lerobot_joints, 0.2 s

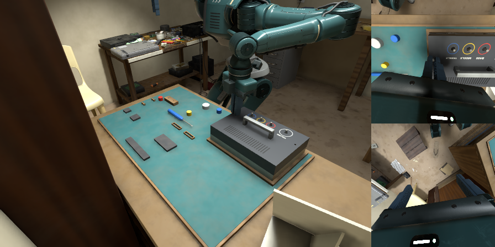R joints 139 52 -109 114 -55 97 -121, 357 -215 307, 0 0 -100, 0 100 0, 110. L joints 84 119 -90 123 -90 84 -165, 219 509 90, 1 0 -100, -20 98 0, 6. Torso joints 359. Base. Camera 501 1058 477, -16 -80 -58, -97 24 -6
{"right_j1.pos": 139.0, "right_j2.pos": 51.7, "right_j3.pos": -109.2, "right_j4.pos": 113.7, "right_j5.pos": -55.2, "right_j6.pos": 97.2, "right_j7.pos": -120.9, "right_grip.pos": 100, "left_j1.pos": 84.4, "left_j2.pos": 119.2, "left_j3.pos": -90.0, "left_j4.pos": 123.1, "left_j5.pos": -90.5, "left_j6.pos": 83.7, "left_j7.pos": -164.7, "left_grip.pos": 5, "t1.pos": 359.0, "forward.pos": 0.0, "left.pos": 0.0, "turn_left.pos": 0.0}

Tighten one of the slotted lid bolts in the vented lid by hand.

{"right_j1.pos": 139.2, "right_j2.pos": 51.7, "right_j3.pos": -109.1, "right_j4.pos": 113.5, "right_j5.pos": -55.0, "right_j6.pos": 97.5, "right_j7.pos": -121.0, "right_grip.pos": 100, "left_j1.pos": 84.4, "left_j2.pos": 119.1, "left_j3.pos": -89.4, "left_j4.pos": 123.1, "left_j5.pos": -90.2, "left_j6.pos": 84.5, "left_j7.pos": -167.1, "left_grip.pos": 0, "t1.pos": 357.1, "forward.pos": 0.1, "left.pos": 0.0, "turn_left.pos": 0.0}
